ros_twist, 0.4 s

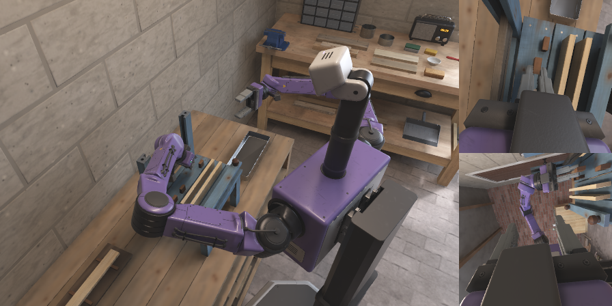R 527 -126 410, -10 100 0, 0 0 -100, 66. L 545 125 262, 18 -46 -87, -93 -36 0, 11. Base. Camera -212 657 1196, 51 -51 -69, -70 -71 0

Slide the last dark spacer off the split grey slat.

right_twist: {linear: {x: 0.000, y: 0.000, z: 0.000}, angular: {x: 0.00, y: 0.00, z: 0.00}}
right_gripper: {position: 0.066}
left_twist: {linear: {x: -0.017, y: 0.002, z: -0.068}, angular: {x: 0.00, y: 0.00, z: 0.00}}
left_gripper: {position: 0.000}
cmd_vel: {linear: {x: 0.000, y: 0.000}, angular: {z: 0.000}}
